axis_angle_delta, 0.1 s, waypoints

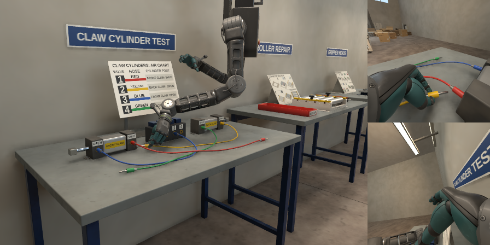R 300 118 395, -34 85 -41, 60 53 60, 96, tips 15 -12 123, 21 106 124, 4 106 125, -13 107 122. L 364 646 31, 46 31 -83, 54 -84 -2, 3, tips 15 -33 124, 16 -58 126, 6 -44 67, -10 -41 59. Base. Camera -112 1824 413, 25 -94 -21, -97 -26 1

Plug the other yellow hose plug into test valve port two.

right position: 0.0 0.0 -0.1; thumb: 0.0 0.0 0.0; index: 0.0 0.0 0.0; middle: 0.0 0.0 0.0; ring: 0.0 0.0 0.0
left position: -1.0 -0.1 3.2; rotation: 0.86 -0.36 -0.36 13.6; gripper: 0.0; thumb: 0.3 -1.5 -0.5; index: 0.2 1.4 -0.5; middle: 0.0 0.0 -0.3; ring: 0.0 -0.1 -0.2
base: 0.0 0.0 0.0
